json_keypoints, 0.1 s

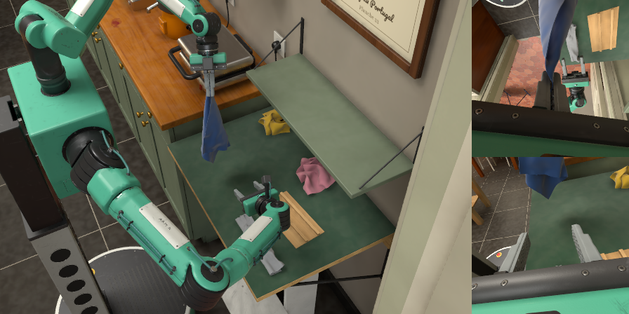R 490 -249 192, -1 93 -37, 100 1 -1, 60. L 489 -21 430, -21 -42 -88, 90 -43 -1, 2. Base. Camera 25 -1251 1504, 28 63 -72, 89 -45 -5
{"right": {"points": [491.8, -360.5, 236.8, 450.3, -249.5, 192.8, 530.1, -248.8, 191.8]}, "left": {"points": [513.9, 29.6, 535.9, 498.6, -25.9, 430.0, 478.7, -16.5, 430.3]}, "base": [0.0, 0.0, 0.000]}

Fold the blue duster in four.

{"right": {"points": [492.0, -361.1, 236.7, 450.4, -250.1, 192.7, 530.3, -249.3, 191.7]}, "left": {"points": [513.7, 29.3, 536.0, 497.6, -25.6, 430.1, 479.5, -17.1, 430.3]}}
